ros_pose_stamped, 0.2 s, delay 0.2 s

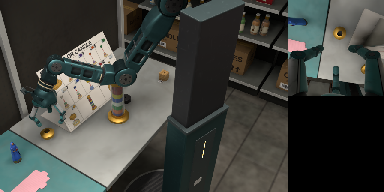R 273 442 138, 1 -2 -100, 5 -100 2, 77, tips 0 -47 152, 41 23 152, -41 23 153. Base. Camera -749 801 1114, 59 -49 -64, -63 -78 1
pose: {position: {x: 0.2731, y: 0.4423, z: 0.1376}, orientation: {x: 1.000, y: 0.023, z: 0.005, w: 0.012}}
gripper: {position: 0.0774}
thumb: {thumb_x: 0.0000, thumb_y: -0.0470, thumb_z: 0.1524}
index: {index_x: 0.0407, index_y: 0.0235, index_z: 0.1520}
middle: {middle_x: -0.0407, middle_y: 0.0235, middle_z: 0.1528}
base: {forward: 0.0000, left: 0.0000, turn_left: 0.000}

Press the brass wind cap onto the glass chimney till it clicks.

pose: {position: {x: 0.2976, y: 0.4769, z: 0.0941}, orientation: {x: 0.998, y: 0.068, z: 0.007, w: 0.005}}
gripper: {position: 0.0773}
thumb: {thumb_x: 0.0000, thumb_y: -0.0471, thumb_z: 0.1524}
index: {index_x: 0.0409, index_y: 0.0239, index_z: 0.1520}
middle: {middle_x: -0.0406, middle_y: 0.0234, middle_z: 0.1529}
